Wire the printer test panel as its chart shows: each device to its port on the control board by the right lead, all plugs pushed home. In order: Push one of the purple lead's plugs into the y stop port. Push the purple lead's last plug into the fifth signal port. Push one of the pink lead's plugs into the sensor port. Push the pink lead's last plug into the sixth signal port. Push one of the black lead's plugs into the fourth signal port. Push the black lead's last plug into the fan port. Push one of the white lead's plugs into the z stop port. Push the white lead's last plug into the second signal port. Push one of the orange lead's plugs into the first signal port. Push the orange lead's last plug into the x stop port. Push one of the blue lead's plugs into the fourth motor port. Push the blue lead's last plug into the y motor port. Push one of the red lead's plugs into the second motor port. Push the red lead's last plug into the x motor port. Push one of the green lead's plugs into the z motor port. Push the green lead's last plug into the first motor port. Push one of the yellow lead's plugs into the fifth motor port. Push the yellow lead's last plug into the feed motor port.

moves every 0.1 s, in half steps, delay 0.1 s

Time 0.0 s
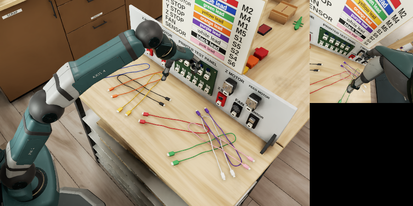C551 R518670420500600499592500540096t515488623i521606624m504606625e420657374

hold
Rm500498500
Ri498500500m500481499
Ri496500500m500456485
Ri495500500m501444462
Ri496500500m502457456
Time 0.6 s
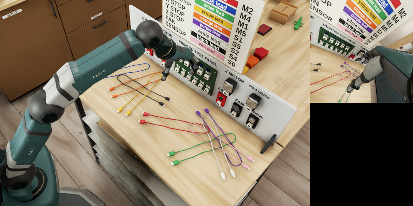C551 R518670420500600499592500540087t515488623i519605624m504575619e420657374

Rm502480467
hold
Rm501498493
Rm500500495
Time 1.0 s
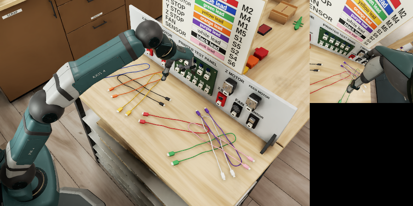C551 R518670420500600499592500540072t515488623i516605624m506544579e420657374

R500496500
R500484500e500484500
R500470500e498466500
R500456500e500456500
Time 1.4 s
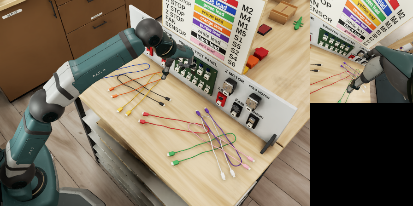C551 R518668420500600499592500540072t515488623i516605624m506544574e420657374

R500446500e507460503
R500444500e509462504
R500452500e504460501
R500458500e500456500
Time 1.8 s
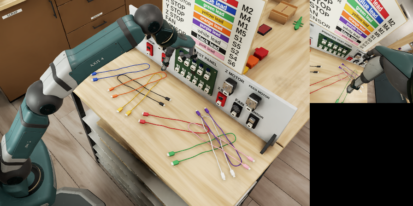C551 R518658420500600499592500540072t515488623i516605624m506544574e421648374

R500458500e500456500
R500458500e498456498
R500458500e500456500
R500458500e498456498
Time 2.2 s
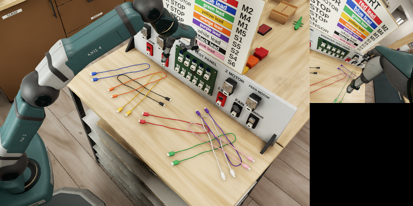C551 R518649420500600499592500540072t515488623i516605624m506544574e421639374

R500460500e498456498
R500468500e491452496
R500482500e491464496
hold
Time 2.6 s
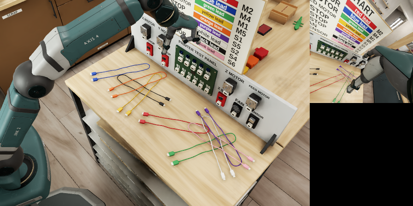C551 R518641420500600500592500540072t515488623i516605624m506544574e420629374

hold
hold
B501500498
B502500492
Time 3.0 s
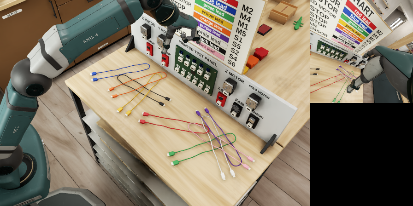C551 R518641420500600499592500540072t515488623i516605624m506544574e420627374

B504500483
B507500473
R502500498 B509500465
R503500497 B511500457
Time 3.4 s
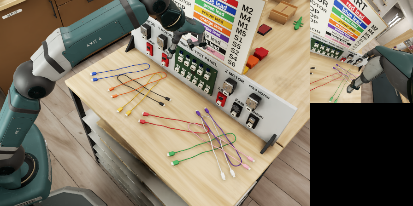C551 R524640412500600499594500535072t515488623i516605624m506544574e422627372

B513499449
B515499442
R502502498 B516499437
R500500498 B517499431
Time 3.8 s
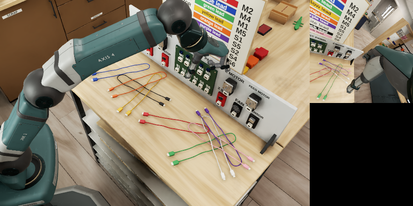C551 R535640392500600499597500522072t515488623i516605624m506544574e430628365

B519499425
B520498422
B521498418
B521498417
